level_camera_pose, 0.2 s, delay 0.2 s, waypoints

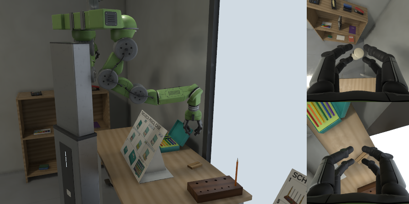R 229 544 1486, 4 97 22, 99 0 -16, 19, tips 18 -17 146, 18 17 146, -18 17 147, -18 -17 147. L -481 167 2154, -11 67 73, 90 -25 36, 25, tips 18 21 147, 18 -20 147, -18 -20 147, -18 20 147. Base. Camera 1489, 0 24 97, 100 0 0
R557636621504597522599500484019t500500500i500500500m500500500r500500500 L380542789489567573590475536025t500500500i500500500m500500500r500500500 B500500500

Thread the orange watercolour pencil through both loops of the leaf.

R569632607519589542594496466019r500499500 L380542789489567573591476535025
